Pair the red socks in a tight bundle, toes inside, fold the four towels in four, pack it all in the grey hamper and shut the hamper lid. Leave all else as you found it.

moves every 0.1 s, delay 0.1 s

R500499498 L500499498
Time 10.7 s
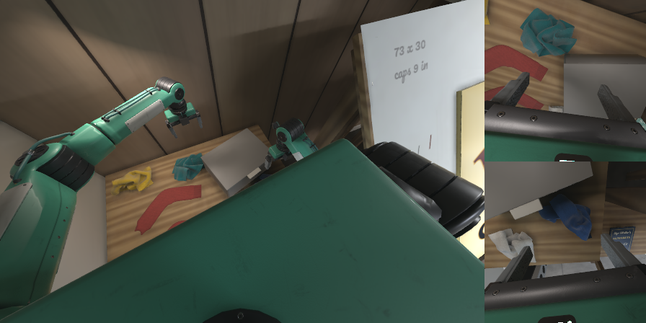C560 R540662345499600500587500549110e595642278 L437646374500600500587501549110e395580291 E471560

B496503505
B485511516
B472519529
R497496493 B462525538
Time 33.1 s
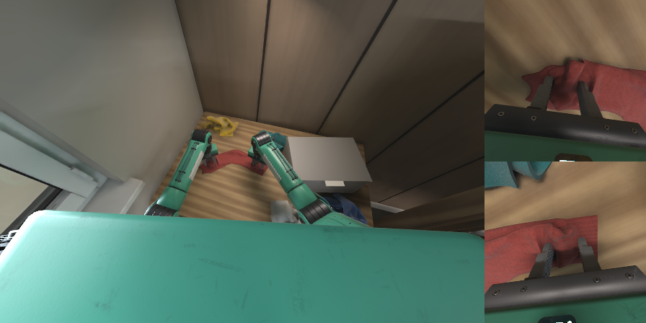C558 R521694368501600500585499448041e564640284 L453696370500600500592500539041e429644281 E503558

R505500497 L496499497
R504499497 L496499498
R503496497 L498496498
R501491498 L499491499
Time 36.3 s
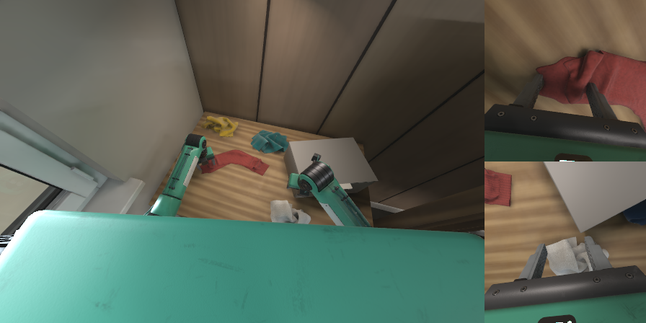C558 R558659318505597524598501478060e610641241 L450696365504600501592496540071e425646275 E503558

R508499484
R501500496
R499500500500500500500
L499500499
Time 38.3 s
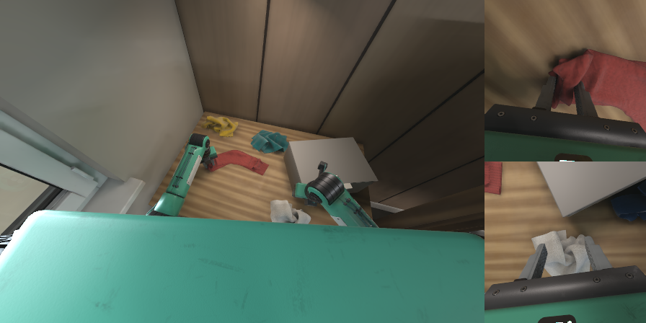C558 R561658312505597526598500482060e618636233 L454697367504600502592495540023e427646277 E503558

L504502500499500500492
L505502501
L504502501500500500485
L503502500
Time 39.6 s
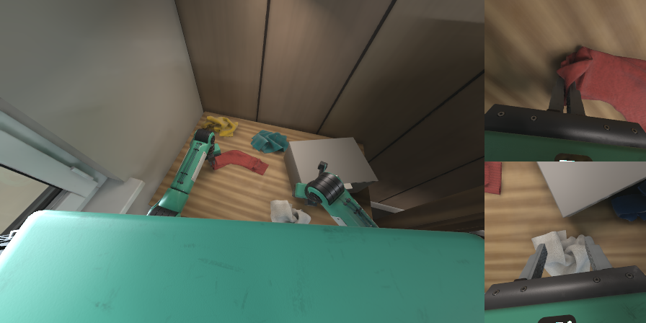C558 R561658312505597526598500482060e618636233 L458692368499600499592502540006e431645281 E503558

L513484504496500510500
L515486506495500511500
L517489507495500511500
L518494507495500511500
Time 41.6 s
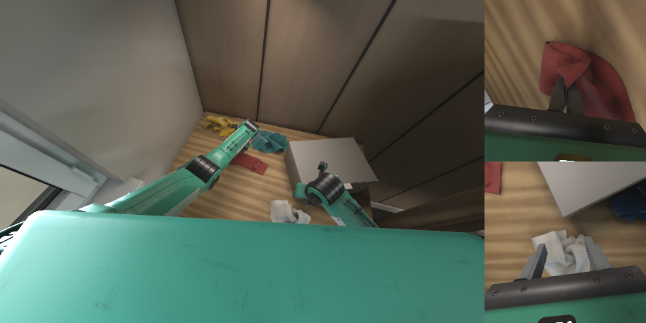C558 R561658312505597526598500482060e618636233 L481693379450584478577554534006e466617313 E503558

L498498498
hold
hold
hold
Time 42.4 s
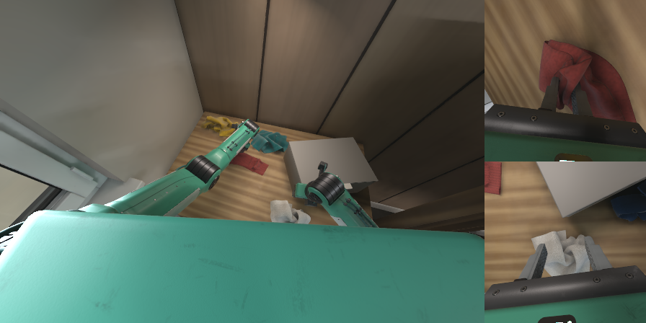C558 R561658312505597526598500482060e618636233 L481693379450584478577554534021e466617313 E503558

L504490501502500496500
L506486501502500494500
L506484501502500493500
L504482501503500493507
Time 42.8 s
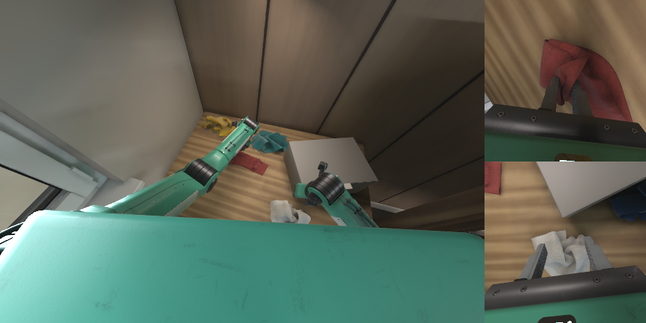C558 R561658312505597526598500482060e618636233 L484689380455587480580549535021e464619312 E503558

L499483499504500490500
L495484497506500487510
L490486495506500486500
L487487494506501486508
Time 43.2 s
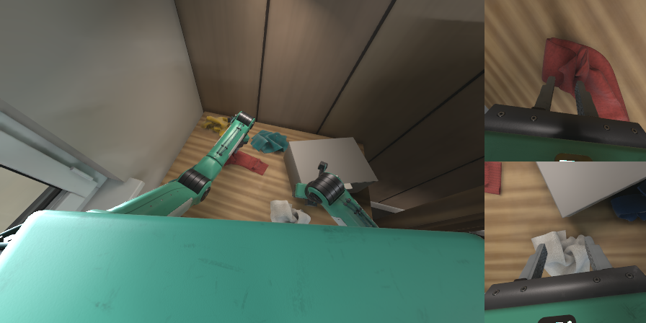C558 R561658312505597526598500482060e618636233 L484682379470594487586533538032e457627306 E503558

L484491493506500486500
L483497492506500485510e474519478
L480504491506500485500
L478507491506500487500
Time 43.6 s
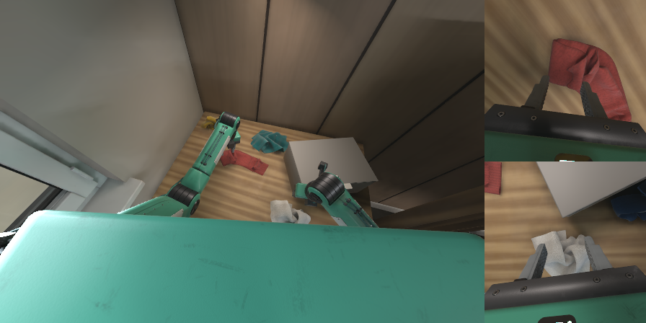C558 R561659312505597526598500482060e618636233 L477680377490599495591511540050e447636297 E503558

L484505493504500492500
hold
L500500499
hold
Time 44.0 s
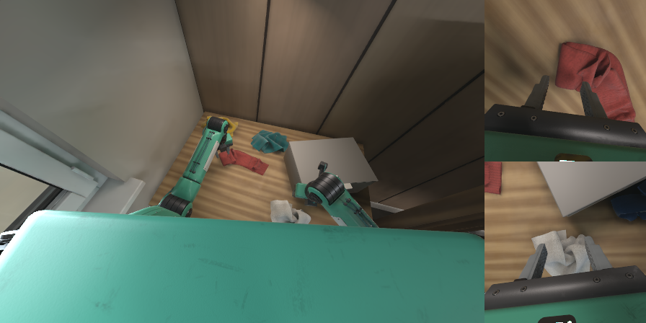C558 R561658312505597526598500482060e618636233 L473682375500600500592500540050e441641289 E503558

hold
hold
L497508500501500498496
L495517502502501496492
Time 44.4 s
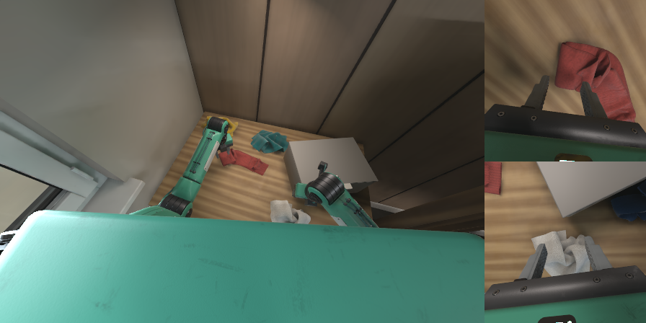C558 R561659312505597526598500482060e618636233 L473682375500600500592500540050e440641289 E503558

L494520503502501495500
L496517503502501495500
L497515501
L498513499
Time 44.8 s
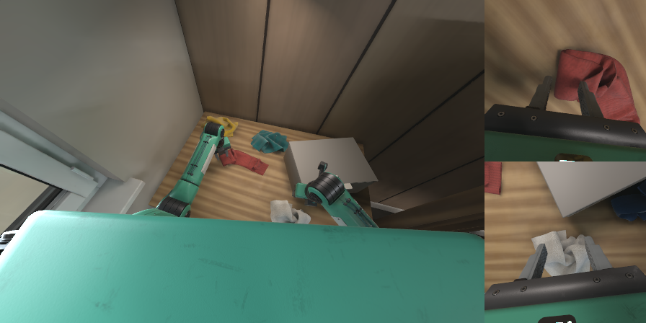C558 R561659312505597526598500482060e618636233 L471690376506600502592493539042e439642287 E503558

L500511499
L500510499500500500497
L500508500
L500506499
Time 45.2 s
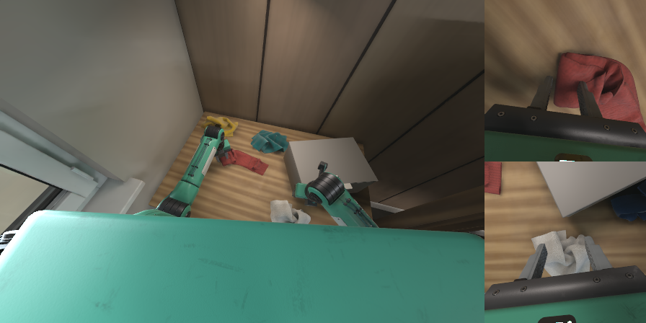C558 R561659312505597526598500482060e618636233 L471695376506600502592493539039e439642287 E503558

L500503499
hold
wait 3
L500501499
L501502499500500500492
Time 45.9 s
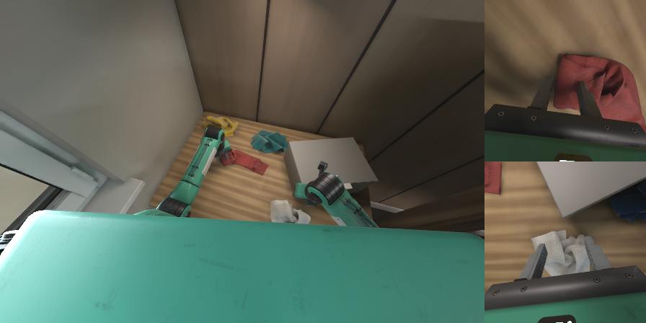C558 R561659312505597526598500482060e618636233 L471696377507600503592493539039e439642287 E503558

L502502500
L503501500500500500486
L503502500
L503502500499500501490
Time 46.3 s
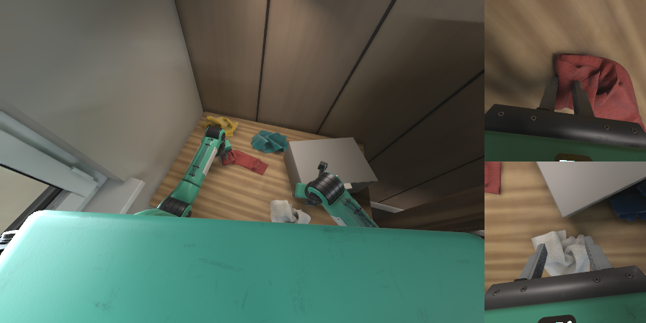C558 R561659312505597526598500482060e618636233 L472696377507600503592492539023e440642287 E503558

L503502500
L503502500500500500493
L503502500500500500493
L502502499
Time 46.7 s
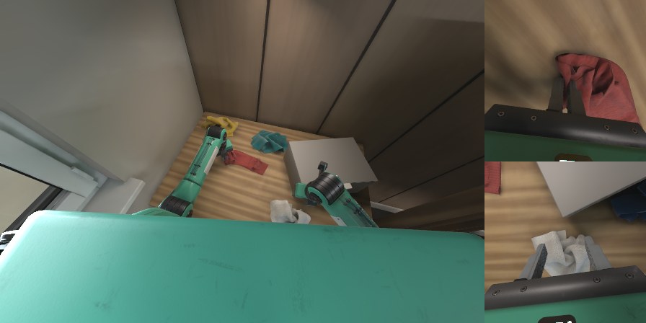C558 R561659312505597526598500482060e618636233 L474696378507600503592492539007e441642288 E503558

hold
hold
hold
L502493499499503503500
L503485500498506506500
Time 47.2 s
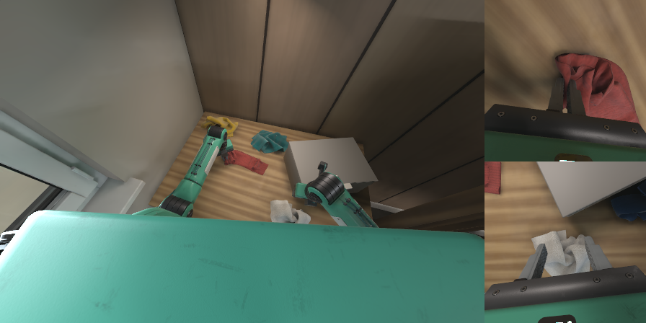C558 R561659312505597526598500482060e618636233 L474696378506600503592493539007e441641289 E503558

L505480501497507508500
L506480502497508508500
L509481504498510507500
L511483505499512506500
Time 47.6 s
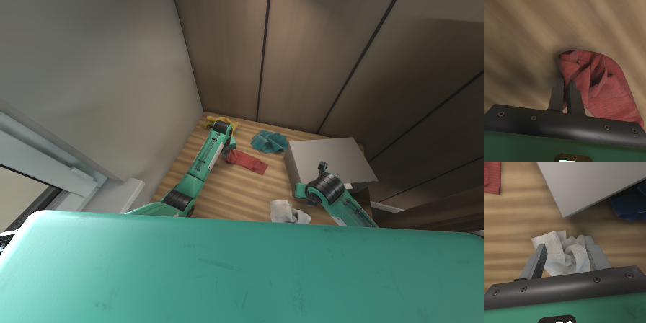C558 R561658312505597526598500482060e618636233 L476689378497600499595503530007e443639293 E503558

L514485506499513507500
L516486507499514507500
L517490505499514507500
L516493502500514507500
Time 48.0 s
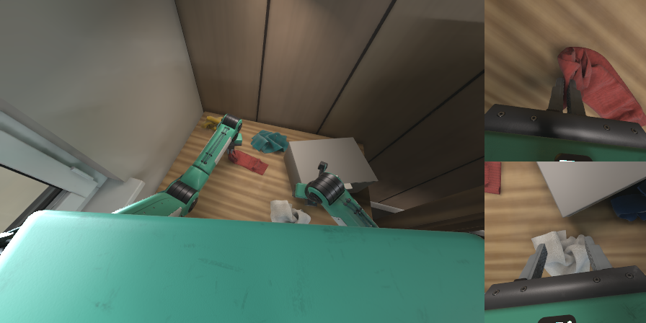C558 R561658312505597526598500482060e618636233 L482683381487599499598513512007e446634300 E503558

L517495499500515507500
L518496498501516508500
L518498497501516508500
L518499496501515508500
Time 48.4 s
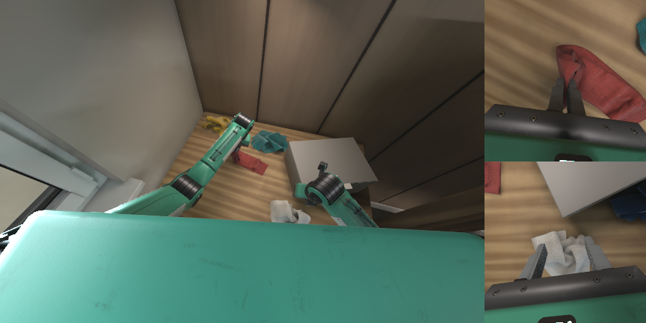C558 R561659312505597526598500482060e618636233 L489681382476597503597524490007e450631303 E503558

L518503494502514508500
L517506491503514508500
L515510490503513508500
L514512490503513508500
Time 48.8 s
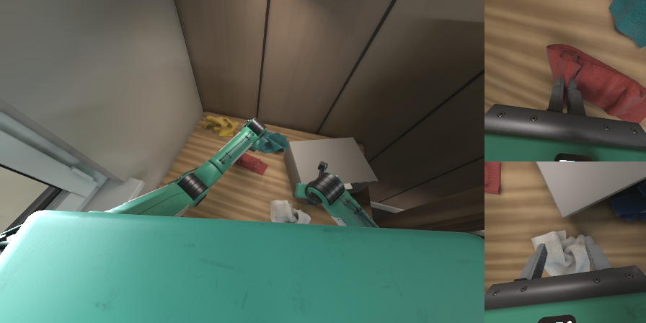C558 R561659312505597526598500482060e618636233 L497682380466593511589536472007e454630303 E503558

L512512491503510507500
L510512493503507506500
L508513494502506505500
L507513495502506504500
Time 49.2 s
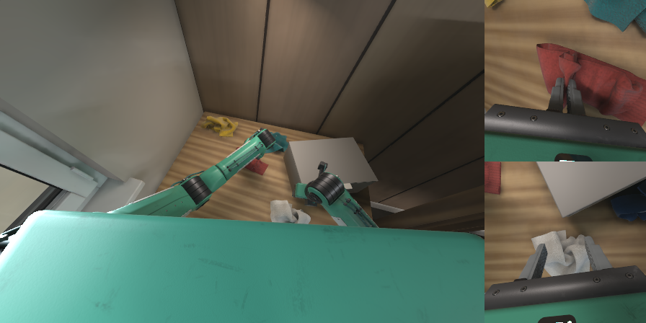C558 R561659312505597526598500482060e618636233 L503688377459589520580546461007e458630302 E503558

L504508496
L501502498501501501500
hold
hold
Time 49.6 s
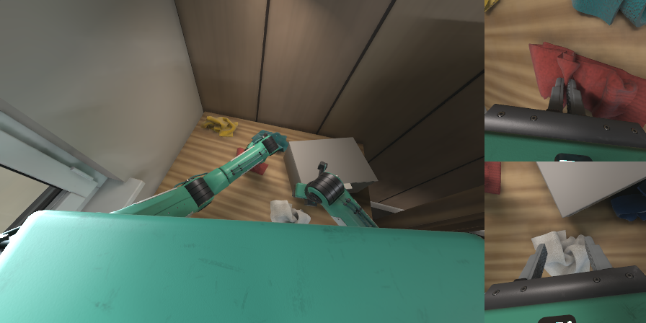C558 R561659312505597526598500482060e618636233 L505691376457587524576550457007e460631301 E503558

hold
hold
L499499499500500500508
L500499499500500500516
L501497498499500499500
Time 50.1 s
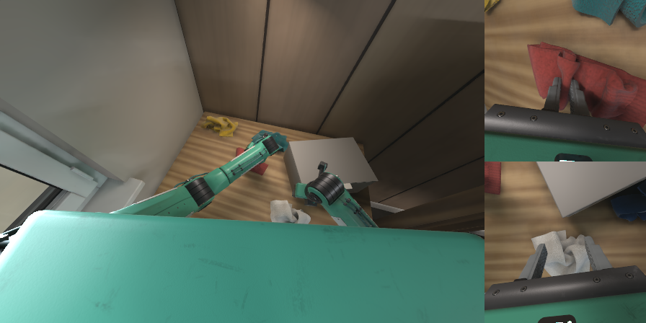C558 R561659312505597526598500482060e618636233 L505691376456587524575550458022e460631301 E503558

L503494497499500497500
L505489495498500496500
L507484494497500494504
L506480495496500492500
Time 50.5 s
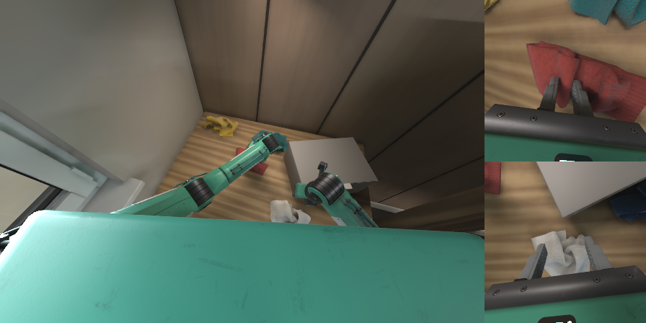C558 R561659312505597526598500482060e618636233 L507688374460589522577546456027e459631300 E503558

L502479497495500491509e491499504
L495480501493500489500
L488480506492500486511
L482486508491500485500
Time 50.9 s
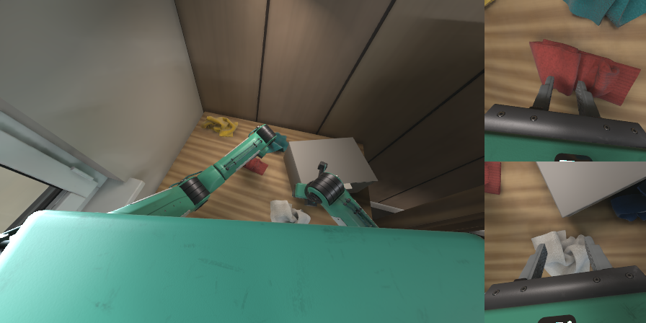C558 R561659312505597526598500482060e618636233 L507680374473595515583530453045e456631301 E503558

L480493510491500485513
L477501512492500485500
L476505513493500486500
L483505508496500491500
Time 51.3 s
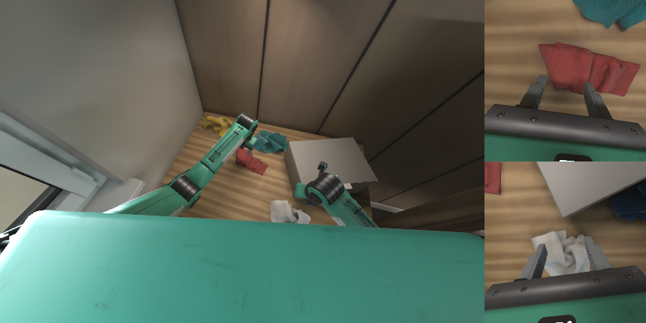C558 R561659312505597526598500482060e618636233 L499679379495600503587506451060e448632302 E503558

hold
hold
hold
hold
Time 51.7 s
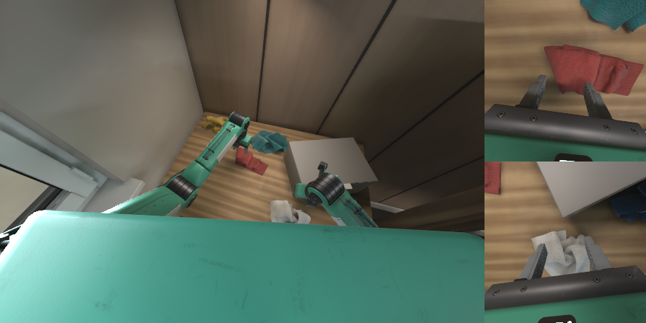C558 R561659312505597526598500482060e618636233 L496680381500600500587500451060e445632303 E503558

L495506501497499494496
L492512503494497489491
L491515504492496486500
L494513503493496486500
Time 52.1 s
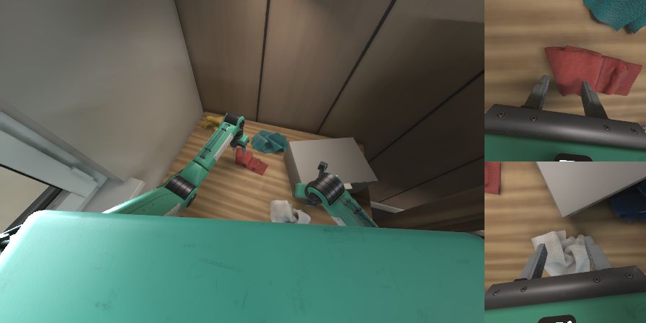C558 R561659312505597526598500482060e618636233 L494683381510599495588489454051e444632303 E503558

L496512501495497489500
L498512499497498494500
L499512499
L499511499500500499497
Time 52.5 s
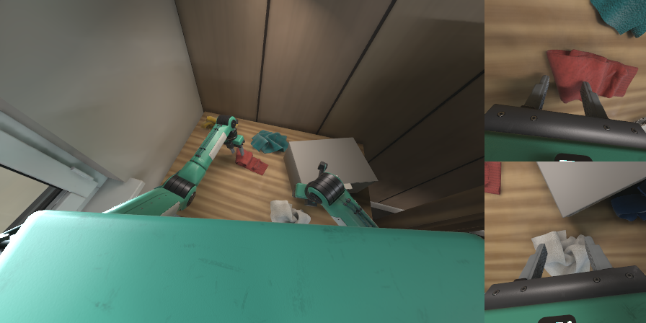C558 R561659312505597526598500482060e618636233 L493689382523597489587474459051e444632303 E503558

L499510499
L499510499
L500509499
L500508499
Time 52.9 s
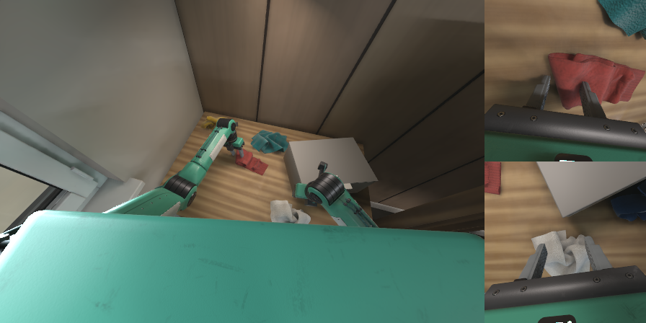C558 R561659312505597526598500482060e618636233 L493694382524596489587474458048e444632303 E503558

hold
hold
hold
L501500498500500500492
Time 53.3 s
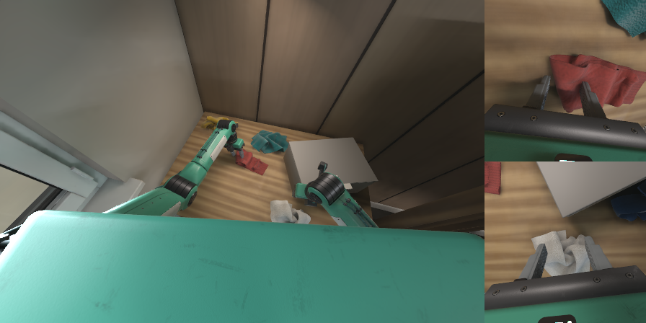C558 R561659312505597526598500482060e618636233 L493695382524596489587474458048e445632303 E503558

L503500497500500500484
L503500497
L502500497500500500490
L502500497
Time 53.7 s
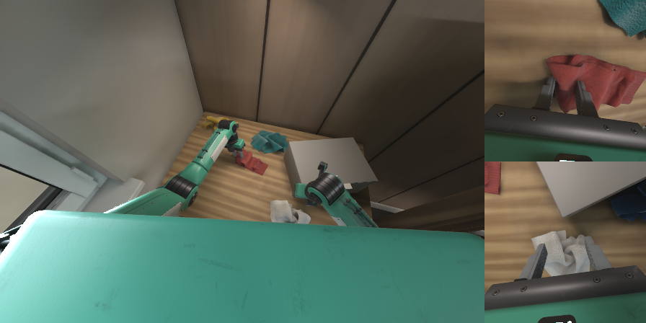C558 R561659312505597526598500482060e618636233 L494695382524596489587474458023e445632303 E503558

L502500497500500500490
L502501497500500500490
L502501497500500501493
L502501497500500500493
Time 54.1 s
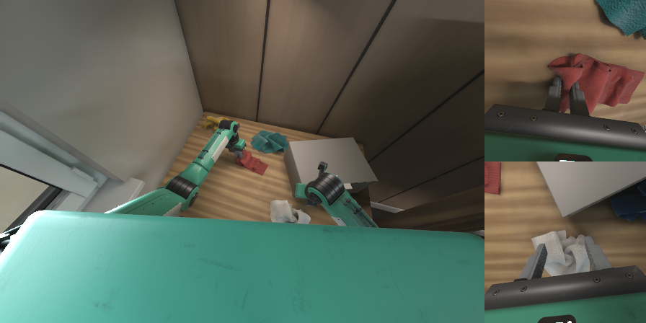C558 R561659312505597526598500482060e618636233 L496695381524596489587474458009e446632302 E503558

L502501497500500500495
hold
hold
hold
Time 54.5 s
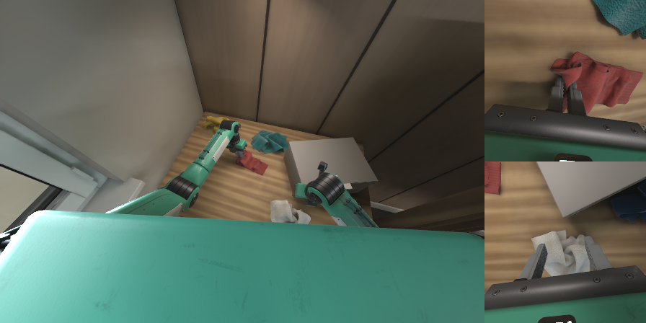C558 R561659312505597526598500482060e618636233 L496695381523597489587474458007e446632302 E503558

L500494497501500503500
L502487496503500506500
L504483495504501508500
L506483495504501508500
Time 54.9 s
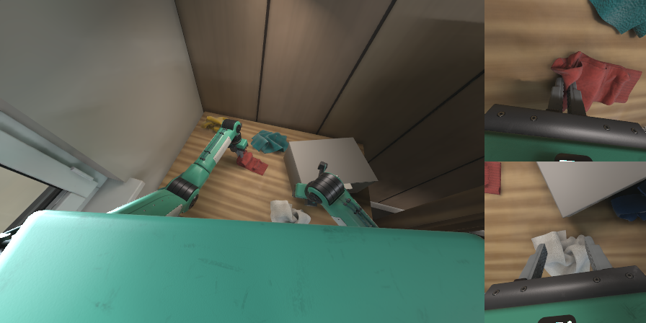C558 R561659312505597526598500482060e618636233 L497692380518598492588480458007e446633301 E503558

L507484495504501508500
L507485494504501508500
L509485492504501508500
L511486492504501508500
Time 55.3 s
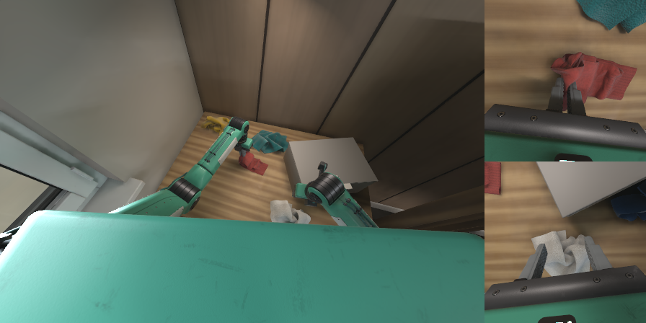C558 R561659312505597526598500482060e618636233 L500685378506600497589493455007e448633300 E503558

L512489491504501508500
L512492490503501508500
L513495490503501507500
L513496490503501506500
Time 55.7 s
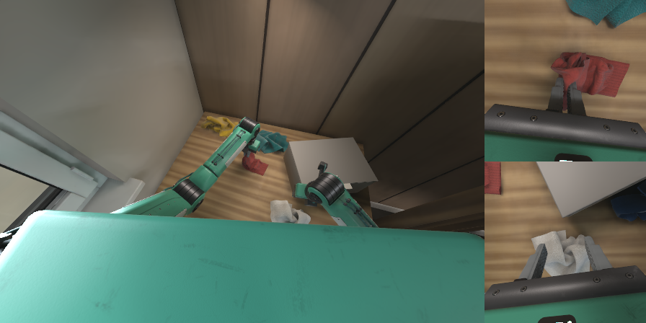C558 R561659312505597526598500482060e618636233 L505682375495600502589505454007e451633300 E503558

L514497489503501505500
L514498489503501505500
L514499489503501506500
L514500490503501506500
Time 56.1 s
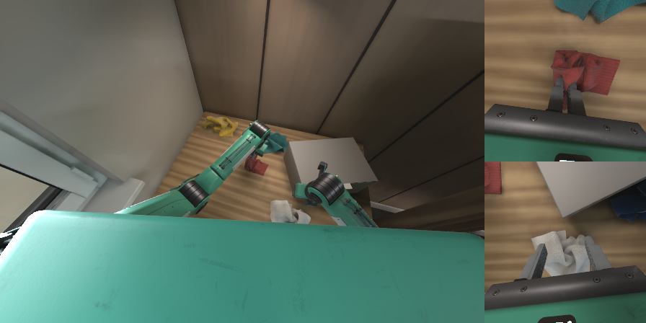C558 R561659312505597526598500482060e618636233 L512681371487599507587514453007e455633299 E503558

L514503490503501505500
L513506490503501504500
L512509491503501504500
L511511492502501504500
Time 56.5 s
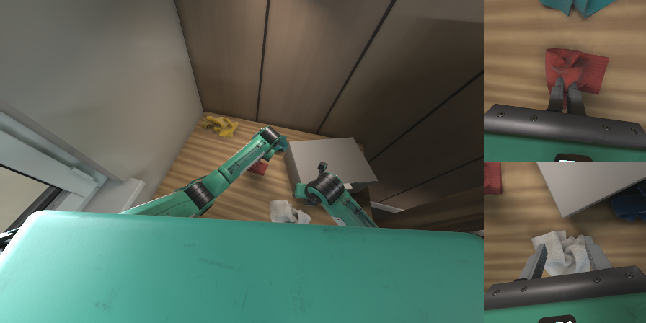C558 R561659312505597526598500482060e618636233 L518683367481597511585522453007e460633297 E503558

L510511493502500504500
L508511494502500503500
L506512495e504497504
L505512496501500501500e500495508
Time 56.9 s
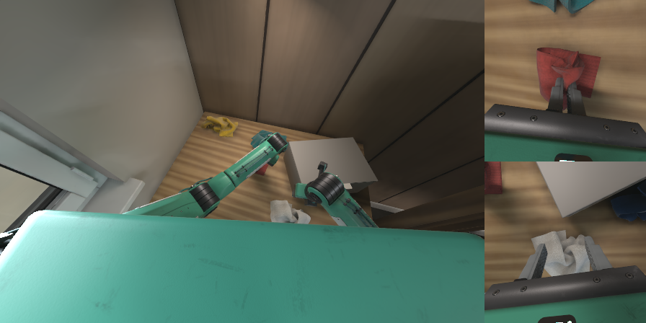C558 R561659312505597526598500482060e617636233 L522688365475596513584528453007e464632296 E503558

L502508498501500501500e500495507
hold
hold
hold
hold
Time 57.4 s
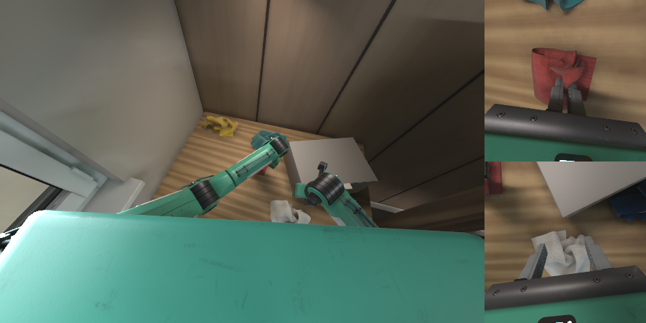C558 R561659312505597526598500482060e618636233 L523690364474596514583529453007e464631298 E503558

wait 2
L502500497
L504500496500500500510
L504500496500500500507
L502499498500500500508
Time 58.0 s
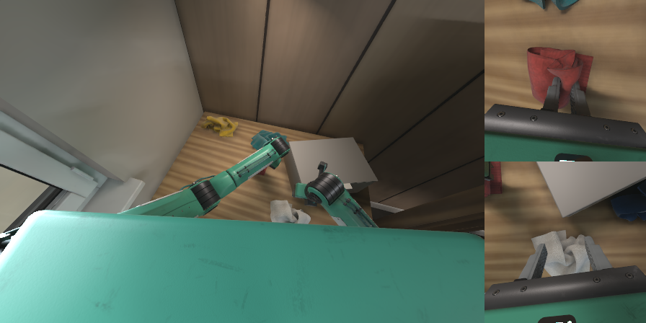C558 R561659312505597526598500482060e618636233 L524691363474596514583530453017e465631298 E503558

L501498498500500499500
L501496498499500498500
L501490498498500496500
L502484498497500495500
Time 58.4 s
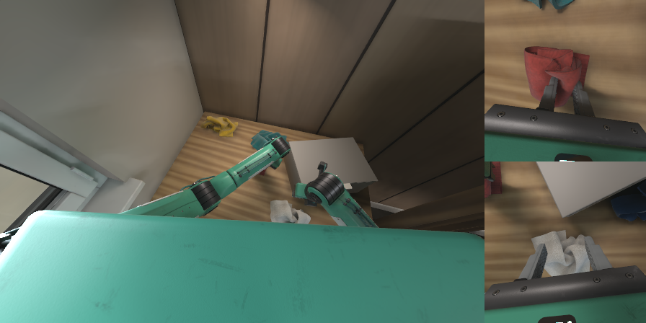C558 R561659312505597526598500482060e618636233 L525690363476596513584528453024e465631298 E503558

L501480497497500495500
L500477498497500494508
L494475502496497492500
L487474506495494490507
